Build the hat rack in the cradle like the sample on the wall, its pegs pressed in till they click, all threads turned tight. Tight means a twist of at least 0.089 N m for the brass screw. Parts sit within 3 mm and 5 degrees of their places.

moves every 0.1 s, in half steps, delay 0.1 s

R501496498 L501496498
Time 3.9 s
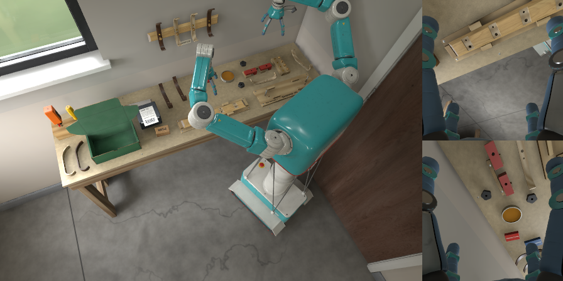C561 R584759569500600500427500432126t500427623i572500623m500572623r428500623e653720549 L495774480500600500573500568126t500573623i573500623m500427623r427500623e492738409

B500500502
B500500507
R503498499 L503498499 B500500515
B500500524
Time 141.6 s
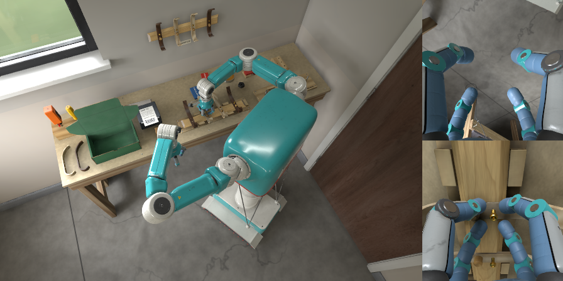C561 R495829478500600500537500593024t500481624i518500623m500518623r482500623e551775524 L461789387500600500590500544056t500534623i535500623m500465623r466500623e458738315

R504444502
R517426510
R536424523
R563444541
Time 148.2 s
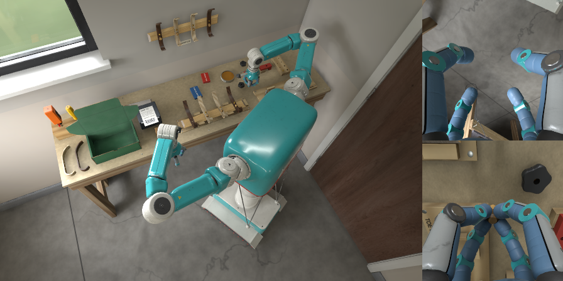C561 R556819518500600500536500593009t500490622i511500622m500511622r489500622e624757543 L461789387500600500590500544056t500534623i535500623m500465623r466500623e458738315

R398498428
R398498428
R397498426e361522477
R399498426e369512465
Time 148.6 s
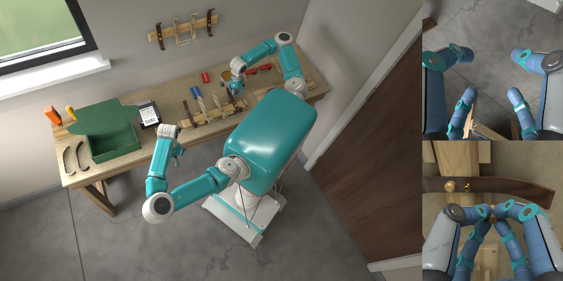C561 R534819503500600500537500593009t500490622i511500622m500511622r489500622e593767545 L461789387500600500590500544056t500534623i535500623m500465623r466500623e458738315

R398498428
R398498428
R398496428
R401496427
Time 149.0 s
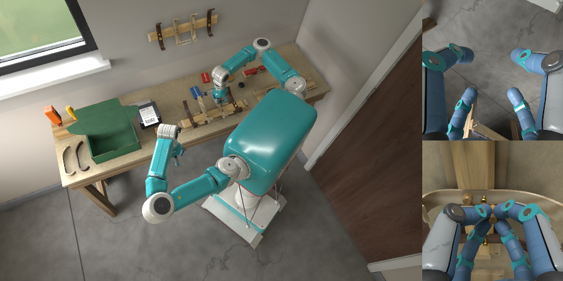C561 R511819488500600500537500593008t500490622i511500622m500511622r489500622e565769535 L461789387500600500590500544056t500534623i535500623m500465623r466500623e458738315

R401496427
R402498430
R409498435
R427496448i485499492m500482489r517499490
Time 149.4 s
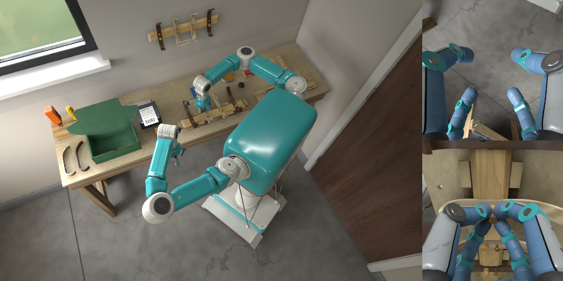C561 R489819472501600500537500593008t500490622i511500622m500511622r489500622e544769518 L461789387500600500590500544056t500534623i535500623m500465623r466500623e458738315

R448496464
R473498481
hold
hold
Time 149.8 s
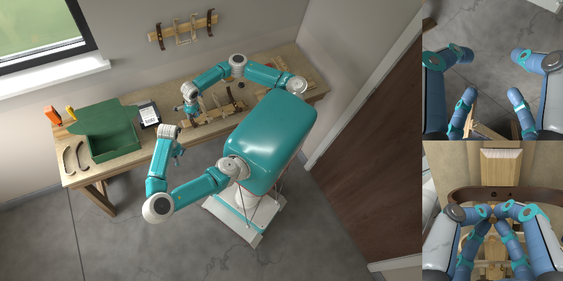C561 R477819464501600500536500593008t500490622i511500622m500511622r489500622e536768506 L461789387500600500590500544056t500534623i535500623m500465623r466500623e458738315

hold
R500514500t500517489i479499486m500476483r523499484
R498530499t500518489i477499485m500474482r525499483
R500530500t500518488i477499484m500474481r525499482
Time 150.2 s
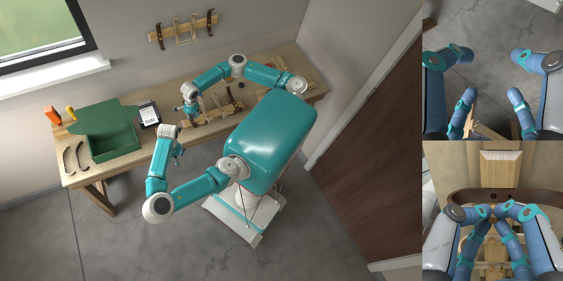C561 R477820464500600500536500593008t500490622i511500622m500511622r489500622e536769506 L461789387500600500590500544056t500534623i535500623m500465623r466500623e458738315

R500522500i477499484r525499482
R500514500
R501510498
R503506499
